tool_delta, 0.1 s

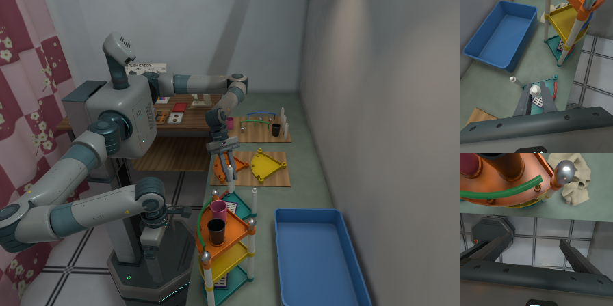R -212 776 545, 0 100 0, -14 0 -99, 128. L -13 816 952, 23 85 -47, -90 0 -44, 21. Base. Camera 1031, -1 59 81, 100 2 0

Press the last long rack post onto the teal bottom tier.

R500500500500500500500 L536558537493501512479 B500500500
